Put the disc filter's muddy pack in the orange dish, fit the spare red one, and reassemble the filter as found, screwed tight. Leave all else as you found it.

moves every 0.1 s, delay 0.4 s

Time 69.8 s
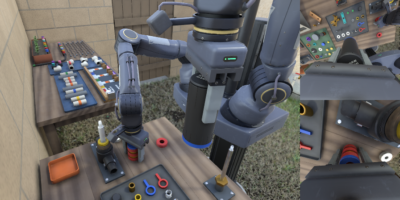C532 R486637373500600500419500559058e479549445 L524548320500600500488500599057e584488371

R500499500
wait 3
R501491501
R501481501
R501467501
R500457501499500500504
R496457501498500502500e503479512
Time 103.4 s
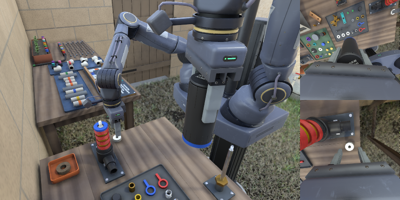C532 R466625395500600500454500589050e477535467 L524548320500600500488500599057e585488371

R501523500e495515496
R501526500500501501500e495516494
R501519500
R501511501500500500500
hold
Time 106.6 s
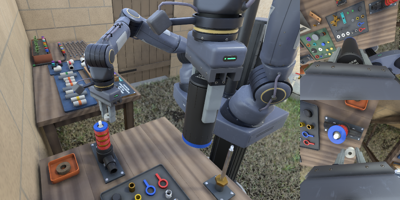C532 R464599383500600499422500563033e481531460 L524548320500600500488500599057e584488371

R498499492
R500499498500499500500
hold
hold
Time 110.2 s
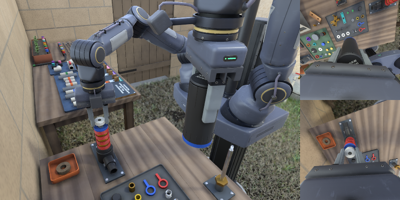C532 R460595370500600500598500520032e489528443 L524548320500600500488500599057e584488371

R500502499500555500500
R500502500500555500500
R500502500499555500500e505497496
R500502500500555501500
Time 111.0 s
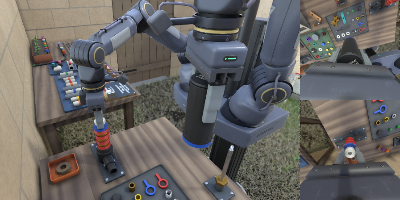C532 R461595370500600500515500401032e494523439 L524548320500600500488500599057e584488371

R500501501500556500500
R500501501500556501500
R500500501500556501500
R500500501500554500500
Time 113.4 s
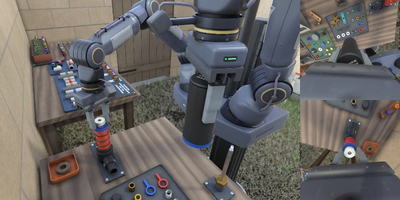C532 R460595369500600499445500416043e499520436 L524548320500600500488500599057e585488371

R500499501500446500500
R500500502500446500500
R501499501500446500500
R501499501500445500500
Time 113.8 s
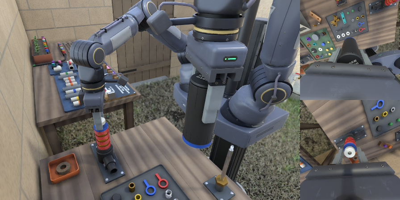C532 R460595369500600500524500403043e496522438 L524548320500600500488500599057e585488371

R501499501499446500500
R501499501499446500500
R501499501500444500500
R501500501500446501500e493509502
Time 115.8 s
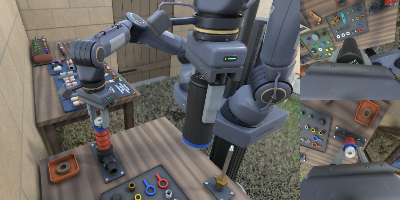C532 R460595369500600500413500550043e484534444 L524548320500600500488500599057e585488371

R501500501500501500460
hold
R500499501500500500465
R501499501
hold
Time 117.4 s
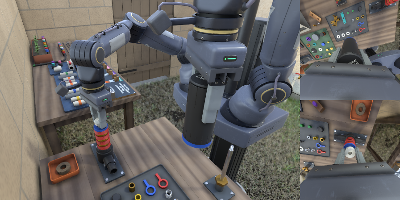C532 R460595370500600500438500579032e485533444 L524548320500600500488500599057e585488371

R501499500500555500500
R501499500500555500500
R501499500500556500500e503497496
R501499500500555500500
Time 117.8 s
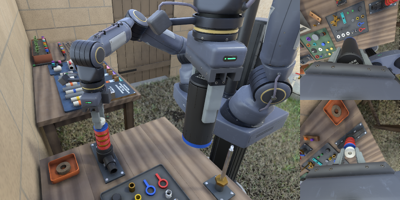C532 R460595370500600500514500599032e487530444 L524548320500600500488500599057e585488371

R501499500500556500500
R501499500500555500500
R501499500500555500500
R500499499500555500500
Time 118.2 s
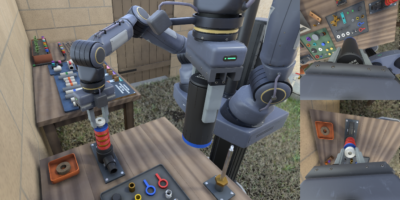C532 R460595370500600500582500558032e489528443 L524548320500600500488500599057e584488371

R500499499499554500500
R500499499499554500500e504498497
R500499500499555500500
R500499500499554500500
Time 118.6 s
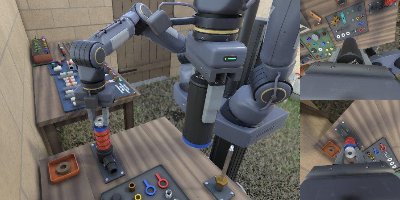C532 R460595370500600500598500479032e492525441 L524548320500600500488500599057e584488371

R500499500500555500500
R500499500500555501500
R500499500500555501500
R500499500500554500500
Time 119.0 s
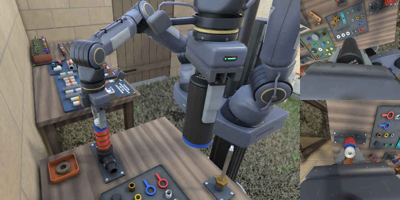C532 R460595370500600500552500415032e494523439 L524548320500600500488500599057e584488371

R500499500500554500500e505499496
R500499501500556501500
R500499501500555501500
R500499501500556500500
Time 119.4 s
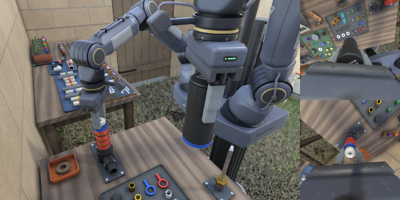C532 R461595370500600500473500404032e498521437 L524548320500600500488500599057e584488371

R500499501500555500500
R500499501500553500500
R500499501500548500500
R500499501500540500511
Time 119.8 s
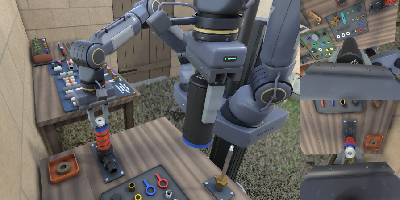C532 R460595369500600500412500453032e501519435 L524548320500600500488500599057e584488371

R501499501500523500500
R501499501500508500500
hold
hold
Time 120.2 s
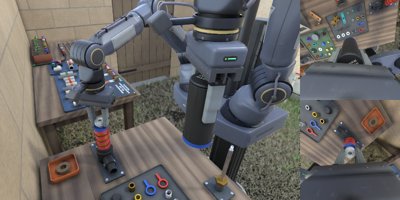C532 R460595369500600500404500528032e504518432 L524548320500600500488500599057e584488371

hold
R500499502500497500500
R500499501500482500500
R501499501500465501500
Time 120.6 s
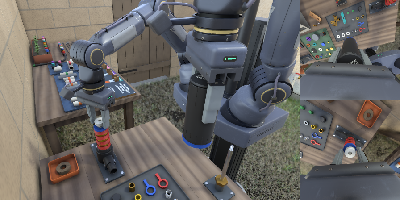C532 R460595369500600500412500548043e505518431 L524548320500600500488500599057e584488371

R501500501500453501500
R501499501500448500500e488505508
R500499502500446499500
R500499502500445500500
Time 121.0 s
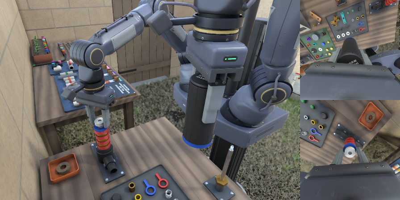C532 R460595369500600500405500531043e505518431 L524548320500600500488500599057e584488371

R501499501500445500500
R501499501500444500500
R501500501500445500500
R501500501500445500500
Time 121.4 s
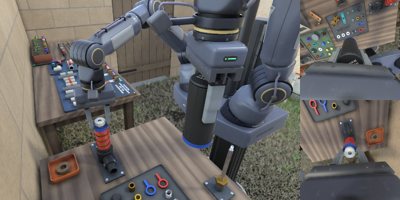C532 R460595370500600500410500456043e501519435 L524548320500600500488500599057e585488371

R501499501500444500500
R501499501500446500500
R500499502500446500500
R500500502500446500500e490509505
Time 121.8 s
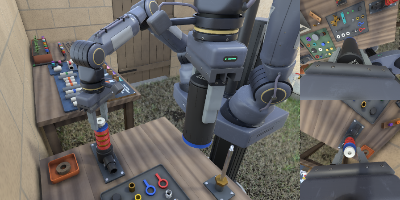C532 R460595369500600500471500404043e498520437 L524548320500600500488500599057e585488371

R501500501500445500500
R501499501500445500500
R501498501500446500500
R501499501500446500500
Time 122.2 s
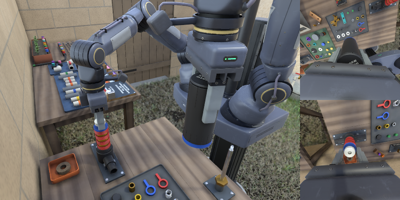C532 R460595369500600500550500413043e495522439 L524548320500600500488500599057e585488371

R500500501500446500500
R500500501500445500500
R501499501500446500500e493508503
R501499501500445500500
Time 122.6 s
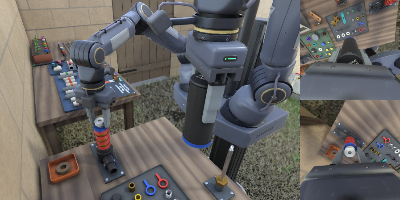C532 R460595369500600500597500477043e492525441 L524548320500600500488500599057e585488371

R501499501500445500500
R501499501500445500500
R501499501499445500500
R500499501499446500500e493509503
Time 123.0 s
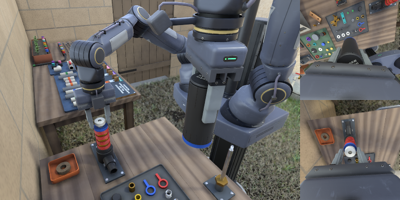C532 R460595369500600500584500555043e489527442 L524548320500600500488500599057e585488371

R500499501500446501500
R501500502500445501500
R501499501500445500500
R501499501500447500500
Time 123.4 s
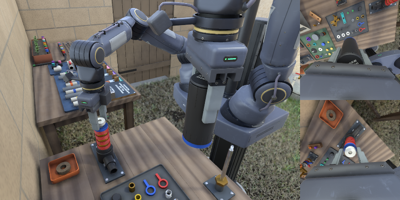C532 R460595369500600500518500598043e487530443 L524548320500600500488500599057e585488371

R501499501500452500500
R501500501500460500500e496508501
R501500501500476500500
hold
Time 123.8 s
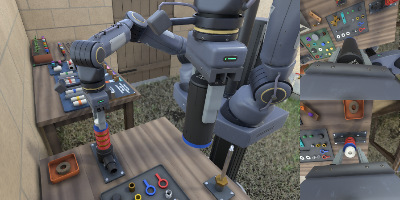C532 R460595369500600500441500581043e485532444 L524548320500600500488500599057e585488371

hold
R501498501500500500460
R500499501500500500460
R500499501500500500460
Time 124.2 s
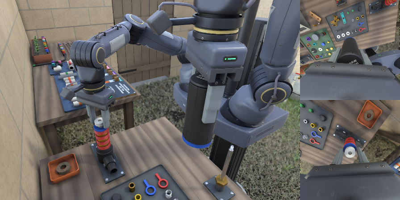C532 R460595370500600500410500544043e484535445 L524548320500600500488500599057e585488371

hold
hold
R501499501499501500467
hold
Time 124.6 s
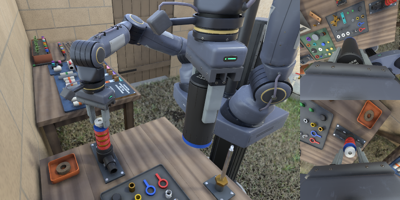C532 R460595370500600500410500544043e484535445 L524548320500600500488500599057e585488371

R501499501500500500500
hold
hold
hold
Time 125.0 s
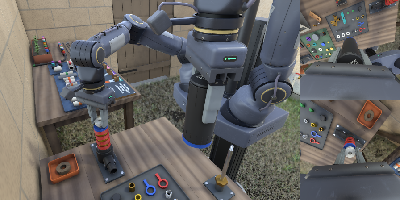C532 R460595369500600500411500545032e484535445 L524548320500600500488500599057e585488371

hold
R501499501500518500500
R501499501500537500500
R501499501500548500500
R501499501500552500500
R501499501500555500500e503497498
R501499501500554500500
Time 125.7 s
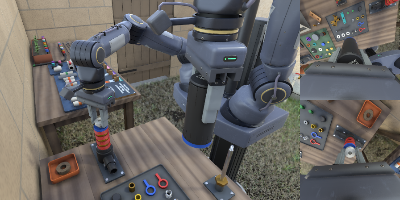C532 R460595369500600500415500553032e484534445 L524548320500600500488500599057e585488371

R501499501500554500500
R501499500500555500500
R501499500500555500500
R501499500500554500500
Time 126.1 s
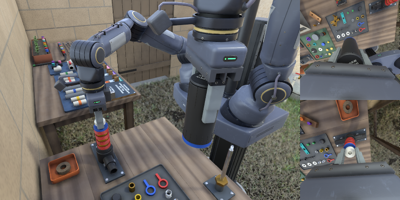C532 R460595370500600500475500597032e486532444 L524548320500600500488500599057e585488371

R501499500500555500500e504497497
R501499500500555500500
R501499500500555500500
R501499499500555500500
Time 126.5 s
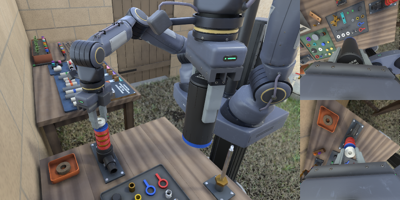C532 R460595370500600500553500585032e488529443 L524548320500600500488500599057e585488371

R501499499500556500500
R500499499499555500500
R500499499499555501500e504497497
R500499499500555501500
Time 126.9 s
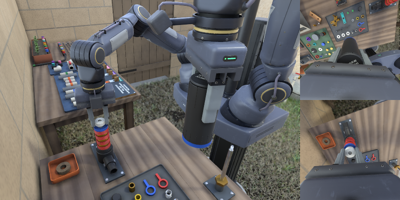C532 R460595370500600500598500521032e490526442 L524548320500600500488500599057e584488371

R500499500500555500500
R500499500500554501500
R500499500500555501500
R500499500500554501500
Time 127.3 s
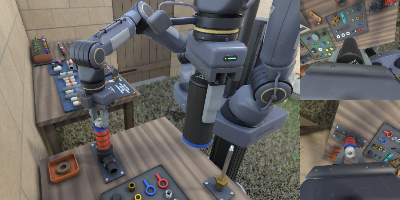C532 R460595370500600500582500443032e493524440 L524548320500600500488500599057e584488371

R500499500500554500500
R500499500500555500500
R500499500500555501500e505498495
R500499501500556501500
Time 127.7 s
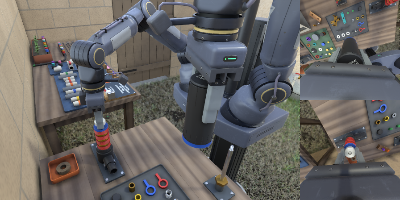C532 R461595370500600500513500401032e496522438 L524548320500600500488500599057e584488371

R500499501500555500500
R500499501500555500500
R500499501500555500500
R500499501500555500500
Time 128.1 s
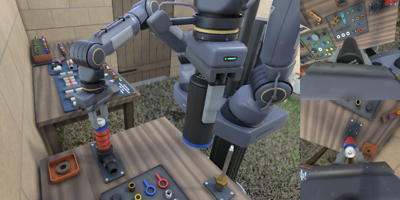C532 R460596370500600500437500422032e499520436 L524548320500600500488500599057e584488371

R500499501500548500500
R500499501500539500511
R501499501500523501500
R501499501500508501500
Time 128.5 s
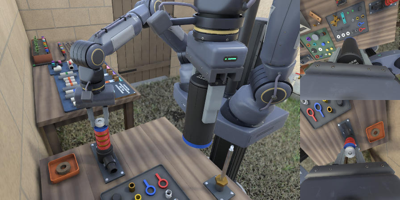C532 R460596369500600500400500492032e502518433 L524548320500600500488500599057e584488371

R501499501500501500500
hold
hold
R501500502500497500500
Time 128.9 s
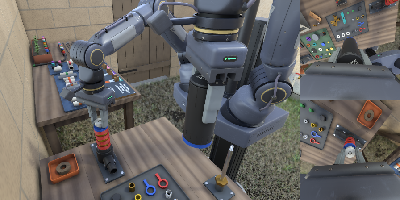C532 R460596369500600500411500547032e505517431 L524548320500600500488500599057e584488371

R501500502500482500500
R500499501500465500500
R500499501500454500500
R501499501500448500500
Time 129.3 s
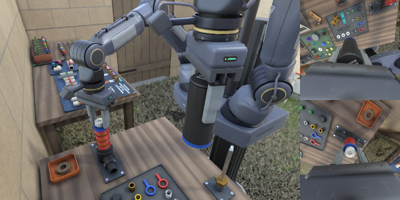C532 R460595369500600500412500547043e505517431 L524548320500600500488500599057e584488371

R501499501500445500500e489506508
R501499501499446500500
R500499502499446500500
R500499502500444500500
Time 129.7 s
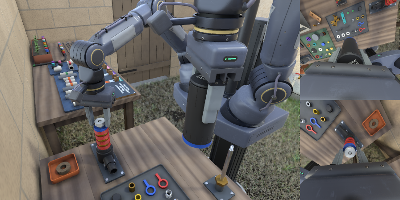C532 R460596369500600500400500505043e503518433 L524548320500600500488500599057e585488371

R501499501500445500500
R501500501500445500500
R501500501500445500500
R501499501500445500500
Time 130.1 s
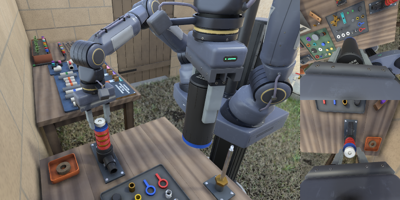C532 R460596369500600499428499431043e499519436 L524548320500600500488500599057e585488371

R500499501500446500500
R501499501500445500500
R501500501500445500500e490509505
R501499501500446500500
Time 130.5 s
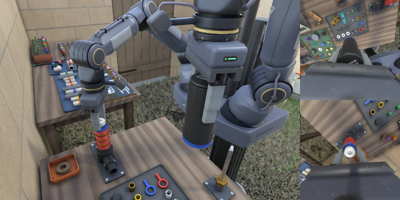C532 R460596369500600500502500400043e496521438 L524548320500600500488500599057e585488371

R500499502500445500500
R501499501500445500500
R501500501500446500500
R501500501499445500500
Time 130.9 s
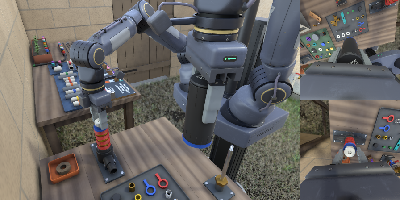C532 R460596369500600500573500432043e493524440 L524548320500600500488500599057e585488371

R500499501499445500500
R500499501500445501500
R501499501500446501500e493509502
R501499501500446500500
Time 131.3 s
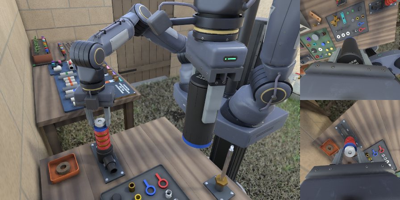C532 R460596369500600500600500507043e491526441 L524548320500600500488500599057e585488371

R501499502500445500500
R501499501500445500500
R501499501500445500500
R500500501500446500500
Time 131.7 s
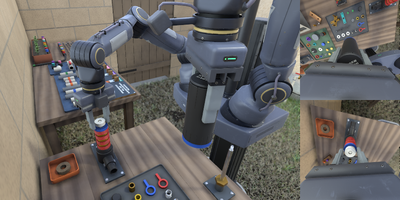C532 R460595369500600500563500578043e488529443 L524548320500600500488500599057e585488371

R501499501500446500500
R501499501500447500500e495509502
R501499501500451500500
R501500501500460500500
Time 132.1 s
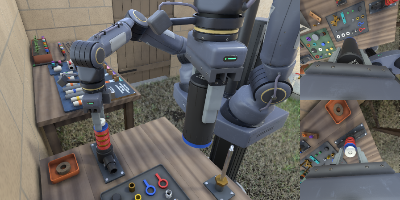C532 R460595369500600500487500599043e486531444 L524548320500600500488500599057e585488371

R501499501499478500500
R501499501499492500500
hold
R501499501500500500460
